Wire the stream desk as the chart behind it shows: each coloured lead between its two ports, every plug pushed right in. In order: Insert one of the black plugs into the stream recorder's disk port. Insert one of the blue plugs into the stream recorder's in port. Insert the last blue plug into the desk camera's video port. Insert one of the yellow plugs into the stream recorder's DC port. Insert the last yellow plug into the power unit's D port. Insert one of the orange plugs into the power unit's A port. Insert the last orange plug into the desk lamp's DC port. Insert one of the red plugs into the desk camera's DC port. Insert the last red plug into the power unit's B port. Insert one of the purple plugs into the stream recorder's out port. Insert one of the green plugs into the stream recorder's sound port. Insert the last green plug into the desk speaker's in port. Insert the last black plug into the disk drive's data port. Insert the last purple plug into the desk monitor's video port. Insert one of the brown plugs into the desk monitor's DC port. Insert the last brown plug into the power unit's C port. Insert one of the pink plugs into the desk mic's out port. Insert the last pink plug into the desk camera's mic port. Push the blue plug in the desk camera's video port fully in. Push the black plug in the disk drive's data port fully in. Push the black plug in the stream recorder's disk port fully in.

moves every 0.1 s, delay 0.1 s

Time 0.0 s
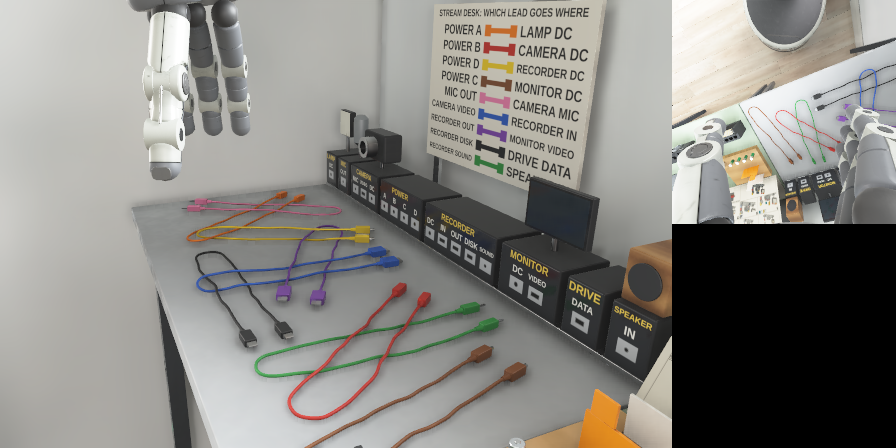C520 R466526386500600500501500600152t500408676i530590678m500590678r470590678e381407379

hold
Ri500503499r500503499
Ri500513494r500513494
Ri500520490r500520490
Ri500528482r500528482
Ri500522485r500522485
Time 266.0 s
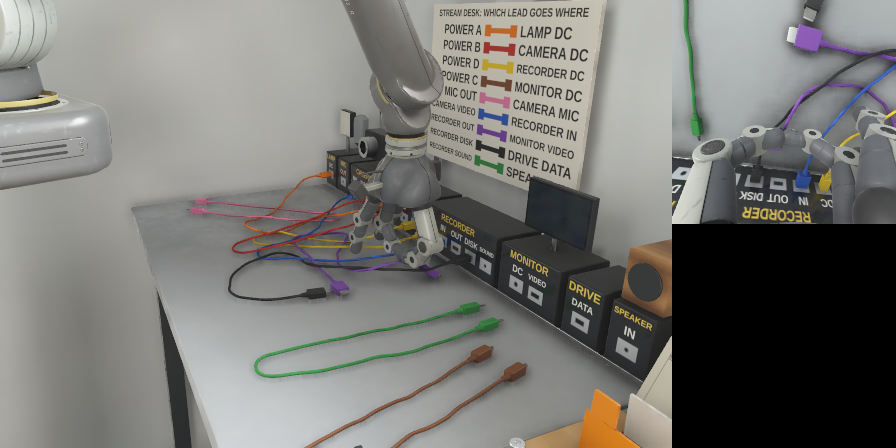C520 R527590464504600504447498585000t500489658i530598675m500507661r470609670e475444423

R498495499
R500497500
R500499500
hold
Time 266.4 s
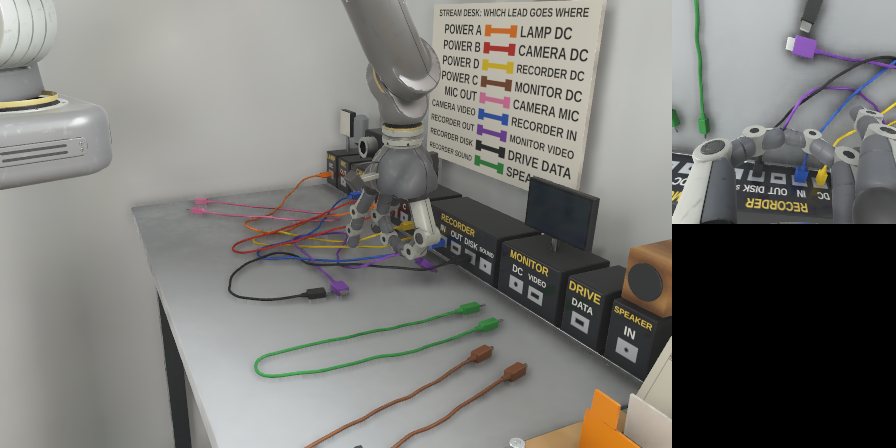C520 R526588464503600504447498585000t500489658i530594676m500507661r470609670e474443423

hold
hold
hold
hold
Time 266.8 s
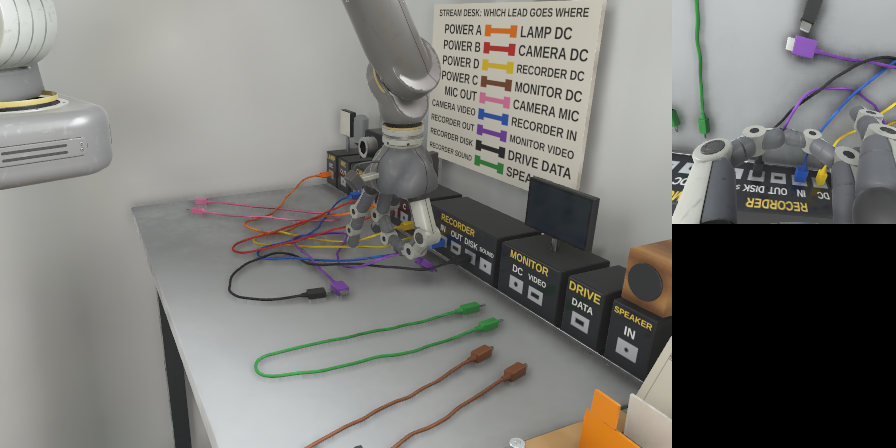C520 R526588464503600504447498585000t500489658i530594676m500507661r470609670e474443423

R498499499500501500500
R495497497500503500500
R490493493500507500500
R487492489500512500500
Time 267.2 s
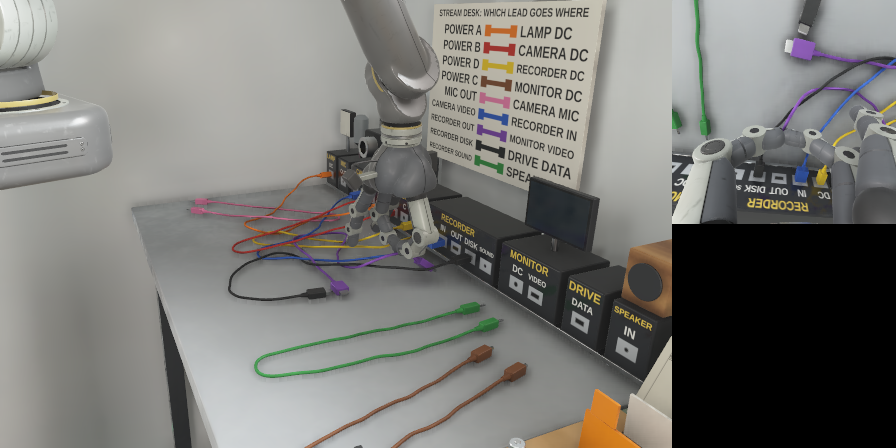C520 R525588463504600504449498586000t500489658i530594676m500507661r470609670e473442423

R489493483500518500500
R494496478500523500500
R502501476500524500500
R508506476500524501500
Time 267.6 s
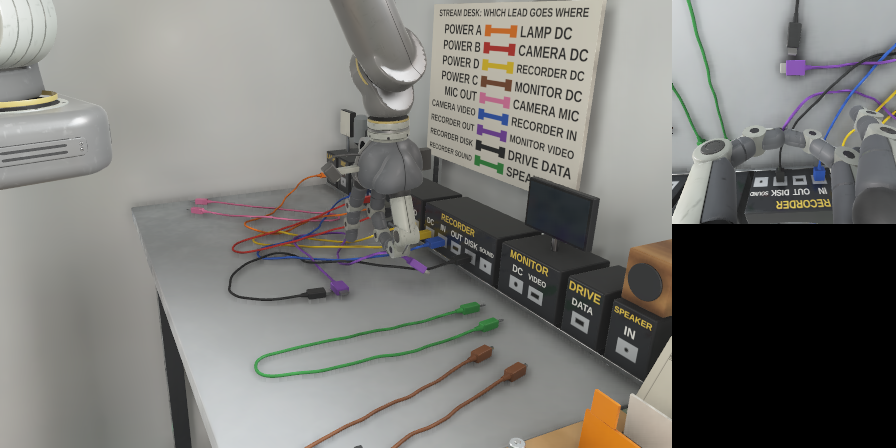C520 R521585455505600503479498598000t500489658i530594676m500507661r470609670e468436422

R511511478500522501500
R510513482499517500500
R501515490499510500500
R494515497500504500500
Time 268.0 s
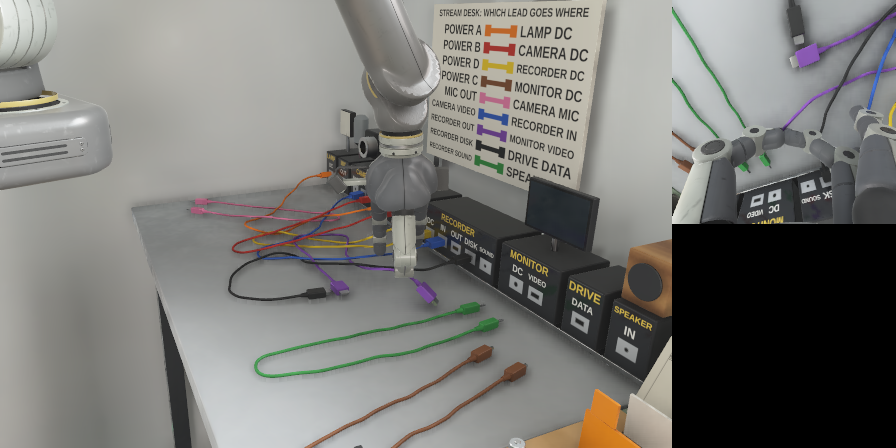C520 R525590446505600501509498600000t500489658i530594676m500507661r470609670e471439422

R490513500
R488510502500499499500
R487508503500498499500
R488506502500497500500
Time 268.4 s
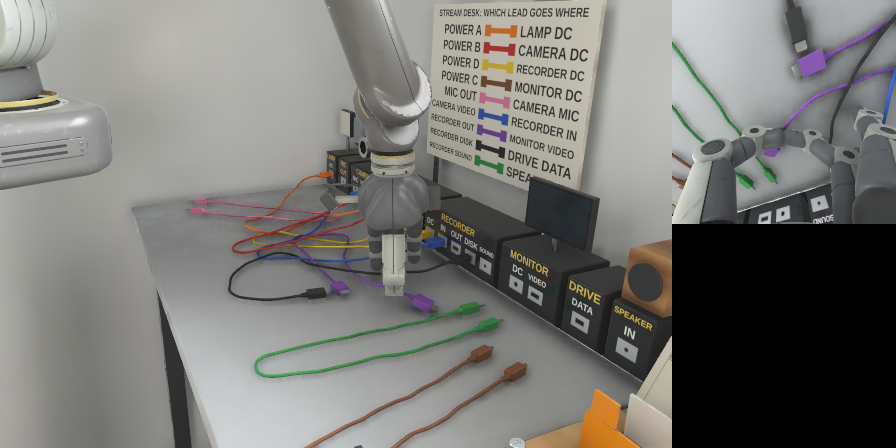C520 R520595446505600501510498600000t500489658i530594676m500507661r470609670e472440424

R491505501
R495503501t500506496m500487492
Rt500502497i500506497m500493494r500504497
R498501500t500494499i500513493m500504497r500505496
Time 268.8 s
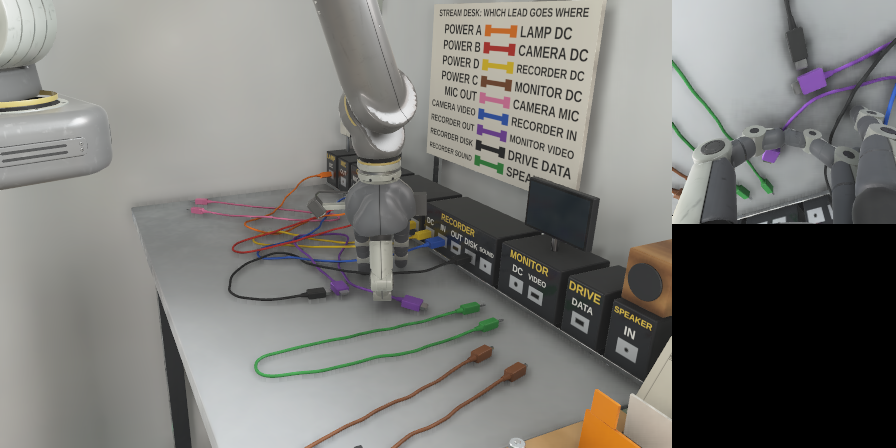C520 R517597447505600502508498600000t500489658i530595676m500507661r470609670e472440425

R499501500t500489501i500522487m500512499r500513490
Rt500488501i500523485m500514500r500514489
Ri500518487m500511501
Rt500496500r500508493
